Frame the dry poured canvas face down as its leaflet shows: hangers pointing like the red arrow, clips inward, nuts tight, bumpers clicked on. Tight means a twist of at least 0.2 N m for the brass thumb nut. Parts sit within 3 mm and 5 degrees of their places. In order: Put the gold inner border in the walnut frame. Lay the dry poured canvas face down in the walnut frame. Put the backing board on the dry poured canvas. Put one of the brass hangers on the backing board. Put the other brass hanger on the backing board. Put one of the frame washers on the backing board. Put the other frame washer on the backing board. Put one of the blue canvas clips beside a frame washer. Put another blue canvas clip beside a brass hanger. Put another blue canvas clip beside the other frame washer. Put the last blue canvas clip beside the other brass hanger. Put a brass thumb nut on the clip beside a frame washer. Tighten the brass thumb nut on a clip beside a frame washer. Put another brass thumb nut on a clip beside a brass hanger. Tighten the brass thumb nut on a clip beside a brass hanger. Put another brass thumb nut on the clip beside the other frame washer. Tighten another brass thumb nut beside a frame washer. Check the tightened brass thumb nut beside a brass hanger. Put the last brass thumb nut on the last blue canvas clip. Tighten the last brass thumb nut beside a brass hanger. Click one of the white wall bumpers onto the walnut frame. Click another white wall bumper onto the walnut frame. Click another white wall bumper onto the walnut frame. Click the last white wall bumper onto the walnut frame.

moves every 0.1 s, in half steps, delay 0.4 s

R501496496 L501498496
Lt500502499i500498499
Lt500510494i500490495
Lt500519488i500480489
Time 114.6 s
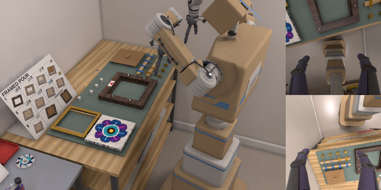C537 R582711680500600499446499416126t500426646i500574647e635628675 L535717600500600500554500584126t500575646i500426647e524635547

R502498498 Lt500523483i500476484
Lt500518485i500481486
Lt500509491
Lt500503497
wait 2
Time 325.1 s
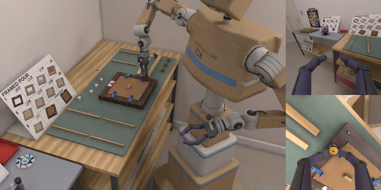C537 R509767656500600500551500414028t500477646i500522646e525659693 L555742493405527483483500598034t500525646i500475646e677717500

R502496500500384502500
R502498500500382502500
R502498500500382500500e505506503 Le500500502
R502496500500380500500
R502496498500380500500
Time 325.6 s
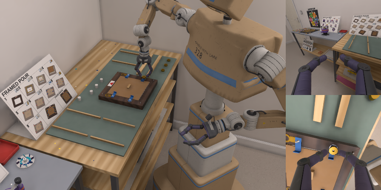C537 R509767656500600500600500495028t500477646i500522646e525659693 L555742493405527483483500598034t500525646i500475646e677717500

R504498499502382500500
R502498500500380500500
R502500500500380500500
R502502498500388500500
R502508498500414500500
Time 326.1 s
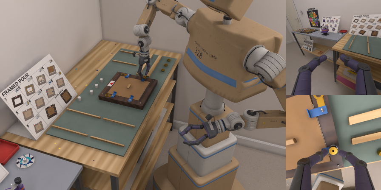C537 R509767656500600500541500591028t500477646i500522646e526660693 L555742493405527483483500598034t500525646i500475646e677717500

R502512500500444500500
R502508500500474502500
hold
R502496500500500500500
R502496500
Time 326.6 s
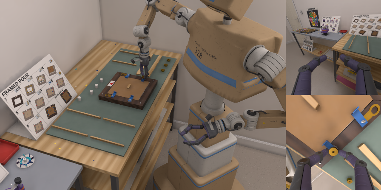C537 R509769656501600500456500590028t500477646i500522646e525661692 L555742493405527483483500598034t500525646i500475646e677717500

hold
Rt500504500i500496500
hold
hold
Rt500499500i500496500
Rt500505498i500492497
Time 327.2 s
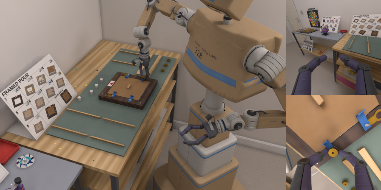C537 R509769657500600500454500589028t500477646i500522646e525661692 L555742493405527483483500598034t500525646i500475646e677717500

Rt500512496i500483494
R502498498500502500500t500517493i500477489
R502496498500516500500t500516494
R502496500500536500500t500516494i500477490
R502496500500572502500
R502496500500602502500
R502496500500618500500
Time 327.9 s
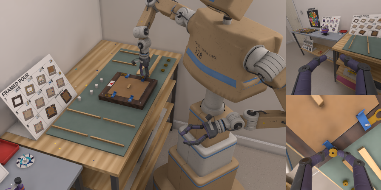C537 R509770656500600500458500591018t500482645i500517646e525662692 L555742493405527483483500598034t500525646i500475646e677717500

R502496500500620500500
R502496500500620500500
R502496500500620502500
R502496500500622502500
R502496500500622500500
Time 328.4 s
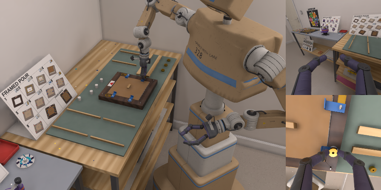C537 R509769657500600500535500594018t500482645i500517646e525661692 L555742493405527483483500598034t500525646i500475646e677717500

R502496500500622500500
R502496500500620500500
R502496500500620500500
R502496500500620500500
R502496500500620500500
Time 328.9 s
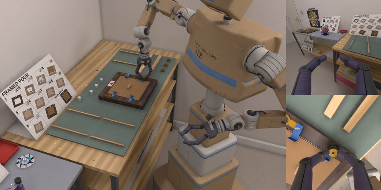C537 R509770656500600500600500499018t500482645i500517646e525661692 L555742493405527483483500598034t500525646i500475646e677718500

R502496500500622500500
R502496500500620500500
R502496500500620500500
R502496500500622502500
R502496500500618502500
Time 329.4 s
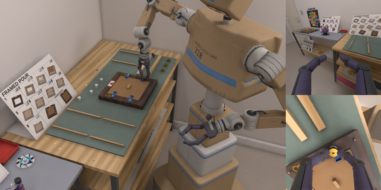C537 R509770656500600500544500410018t500482645i500517646e525661692 L555742493405527483483500598034t500525646i500475646e677718500

R502496500500618500500
R502496500500620500500
R502496500500622500500
R502496500498622500500
R502496500498620500500
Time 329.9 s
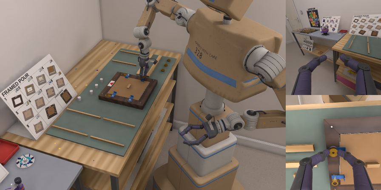C537 R509770656500600500439500421018t500482645i500517646e525661692 L555742493405527483483500598034t500525646i500475646e677718500

R502496500500614500500t500512496i500482493
R502496500500574500500t500504499i500494498
R502492500t500499500i500501500
R502484500500492502500t500497500i500503500
R502478500502466502500i500503500
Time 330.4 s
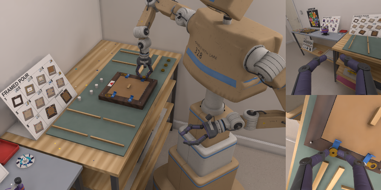C537 R509770656500600500402500517018t500482645i500517646e525661692 L555742493405527483483500598034t500525646i500475646e677717500

R504484497502430500500i500502500
R502492498500398498500i500502500
R502498500500386498500t500499500i500502500
R502498500500382500500
R504496497500382500500t500499500
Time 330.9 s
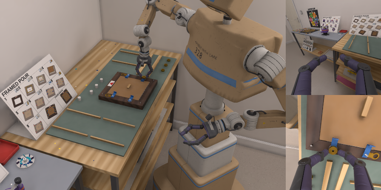C537 R509767657500600500401499512024t500479646i500520646e525660693 L555742493405527483483500598034t500525646i500475646e677717500

R504496497500382500500
R502496498500382500500
R502498500500382500500
R502498500500382500500
R504496499500380500500
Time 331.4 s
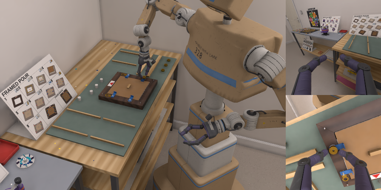C537 R509767656500600500450500413028t500477646i500522646e525659693 L555742493405527483483500598034t500525646i500475646e677717500

R504496499500382502500
R502498500500380502500
R502498500502382500500
R502496500502382500500
R502496500500384500500e505504503 Le500500500
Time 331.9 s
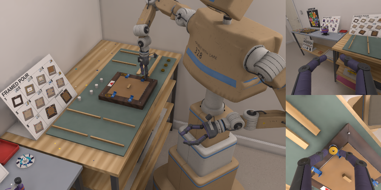C537 R509767656500600500545499411028t500477646i500522646e525659693 L555742493405527483483500598034t500525646i500475646e677717500

R502496500500384500500
R502498498500382500500
R504498499500382500500
R502496500500382500500
R502496500500384500500
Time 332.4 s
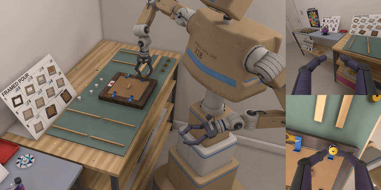C537 R509767657500600500599500510028t500477646i500522646e526660693 L555742493405527483483500598034t500525646i500475646e677718500

R502498498500384500500
R502498498500380502500
R502500500500380500500
R502502500500386500500
R502508500500414500500
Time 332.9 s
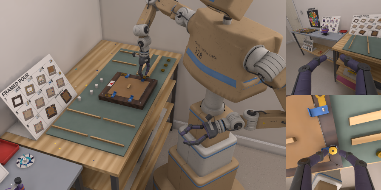C537 R509767657500600500538500593028t500477646i500522646e525660693 L555742493405527483483500598034t500525646i500475646e677717500

R502512500500446500500
R502508500500474500500
hold
hold
Rt500504500i500496500
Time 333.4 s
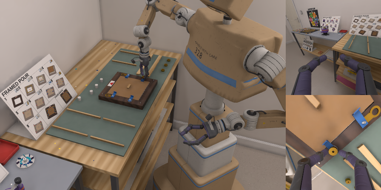C537 R509769657500600500457500590028t500477646i500522646e525660693 L555742493405527483483500598034t500525646i500475646e677717500

hold
Rt500504500i500496500
Rt500499500i500496500
Rt500501500i500501500
Rt500512496i500485494
Rt500523490i500470485
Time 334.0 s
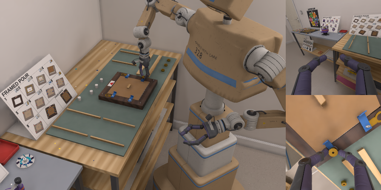C537 R509769657500600500451500587022t500480646i500519646e525661692 L555742493405527483483500598034t500525646i500475646e677717500

Rt500529484i500461476
R502496500500502500500t500528485
R502496500500516500500t500528485i500461476
R502496500500536502500i500461477
R502496500500568502500
R502496500500596500500
R502496500500608500500
R502496500500608500500
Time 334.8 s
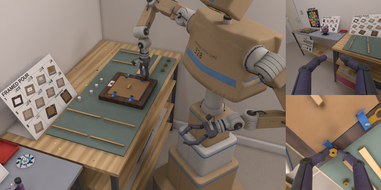C537 R509770656500600500462500593017t500483645i500516645e525661692 L555742493405527483483500598034t500525646i500475646e677718500

R502496500500608500500
R502496500500610500500
R502496500500610502500
R502496500500610502500
R502496500500610500500
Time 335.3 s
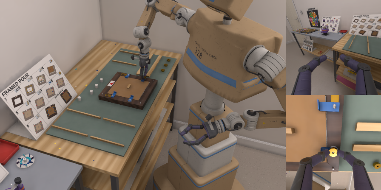C537 R509770656500600500554500584017t500483645i500516645e525661692 L555742493405527483483500598034t500525646i500475646e677717500

R502496500500612500500
R502496500500610500500
R502496500500610500500
R502496500500612500500
R502496500500610500500
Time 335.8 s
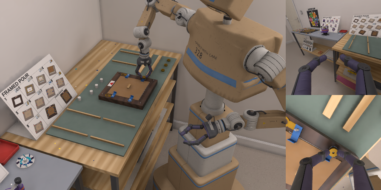C537 R509770656500600500600500508017t500483645i500516645e525661692 L555742493405527483483500598034t500525646i500475646e677717500

R502496500500610500500
R502496500500612502500
R502496500500610502500
R502494500500604500500
R502494500500568500500
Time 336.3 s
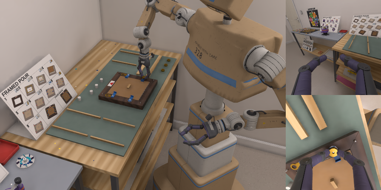C537 R509770656500600500550500414017t500483645i500517645e525661692 L555742493405527483483500598034t500525646i500475646e677717500

R502496500
hold
R502496500500500500500
R502496500500504500500
R502494500500516500500
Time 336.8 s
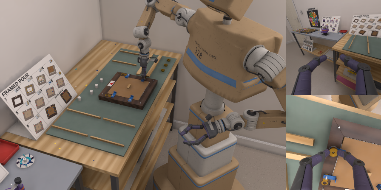C537 R509770656500600500483500401017t500483645i500517646e525661692 L555742493405527483483500598034t500525646i500475646e677718500

R502494500500530500500
R502496500500538500500
R502496500500540500500
R502494500500540500500
R502494500500538500500
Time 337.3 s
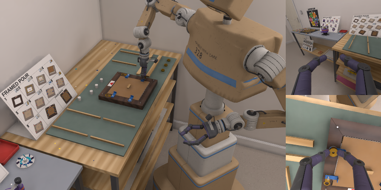C537 R509770656500600500472500404017t500483645i500517646e525661692 L555742493405527483483500598034t500525646i500475646e677717500

R502496500500538502500
R502496500500540502500
R502494500500540500500
R502494500500540500500
R502496500500538500500
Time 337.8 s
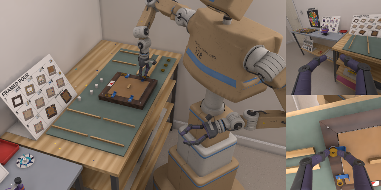C537 R509770656500600500440500420017t500483645i500517646e525661692 L555742493405527483483500598034t500525646i500475646e677717500

R502496500500536500500
R502494500500530500500
R502494500500520500500
R502496500500516500500
R502496500500514500500
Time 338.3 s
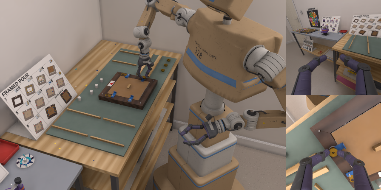C537 R509770656500600500418500443017t500483645i500517646e525661692 L555742493405527483483500598034t500525646i500475646e677717500

R502496500500494500500
hold
hold
hold
hold
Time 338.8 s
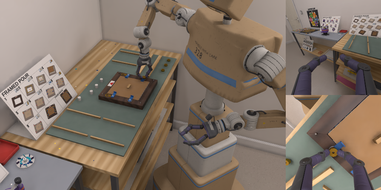C537 R509770656500600500410500456017t500483645i500517646e525661692 L555742493405527483483500598034t500525646i500475646e677717500

Rt500514494i500478490
Rt500499500i500499500
Rt500498500i500502500
Rt500497500i500503500
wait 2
R504494497t500501500
R504490497t500501500
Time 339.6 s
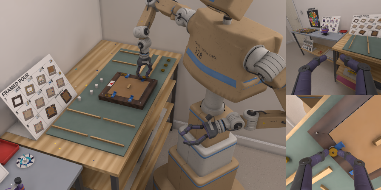C537 R509770656500600499412500452021t500480645i500518646e525661692 L555742493405527483483500598034t500525646i500475646e677717500

R502482500i500501500
R502470500t500499500
R509468506500492500500t500493501i500506501
R523474522500476500500
R544484544500454500500i500505500
R564492564500432500500i500503500
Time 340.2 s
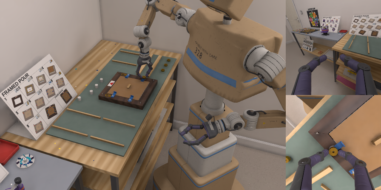C537 R509768657500600500412500453024t500480645i500520646e525660693 L555742493405527483483500598034t500525646i500475646e677717500

R578496580500416500500
R580496583500412500500
R581498585500410500500
R579504584500410500500
R568512574500418500500
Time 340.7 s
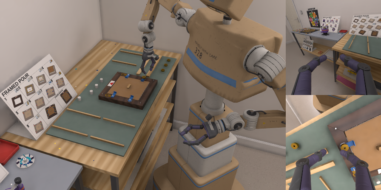C537 R520763667500600500437500422037t500473646i500526646e531644694 L555742493405527483483500598034t500525646i500475646e677717500

R550522553500434502500
R533528532500454502500
R517524513502472500500
R507516503502484500500
R502510498
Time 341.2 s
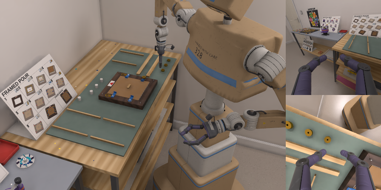C537 R538765687500600500505500400037t500473646i500527647e534638694 L555742493405527483483500598034t500525646i500475646e677717500

R500504498
hold
hold
hold
hold
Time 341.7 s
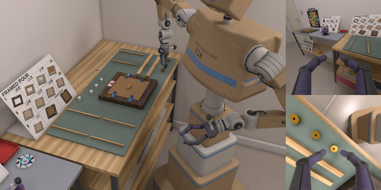C537 R542771692500600500530500404037t500473646i500527647e533645695 L555742493405527483483500598034t500525646i500475646e677717500

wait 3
R501506496500498500500
R499516494500496500500
R499526494500496500500
R500530498500496500500
R502524498500496500500
R502512498t500506500i500494500
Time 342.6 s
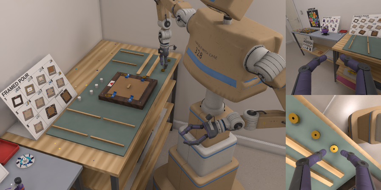C537 R542772692500600500530500405037t500473646i500527647e532646695 L555742493405527483483500598034t500525646i500475646e677717500

R502504498t500512500i500488500
Rt500511500i500488500
Rt500505498i500493498
Rt500509496i500485494
Rt500515493i500477489
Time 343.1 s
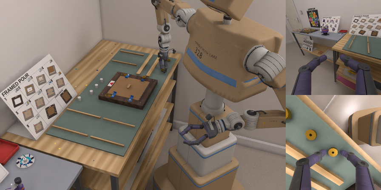C537 R542778691500600500533500406035t500474646i500526647e531653696 L555742493405527483483500598034t500525646i500475646e677717500

R502494500500498500500t500517493i500477489
R502474498500486500500t500517493i500477490
R497452496500470500500
R486438491500442500500
R471434486500416500500e514436491
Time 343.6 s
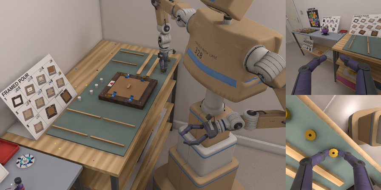C537 R542779691500600500533500406019t500482646i500518646e531653696 L555742493405527483483500598034t500525646i500475646e677718500

R454446477500404500500e510446490
R441464471500402500500
R432478469500398500500
R430490467500400500500
R430494465500400500500
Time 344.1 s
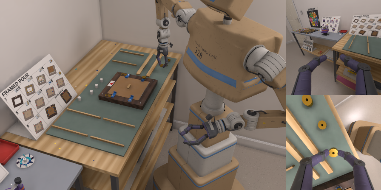C537 R539767690500600500568500427018t500482645i500517645e533641695 L555742493405527483482500598034t500525646i500475646e677717500

R430496465500402500500
R430496465500402500500
R427498464502400500500
R430498465502400502500
R430498465500398502500
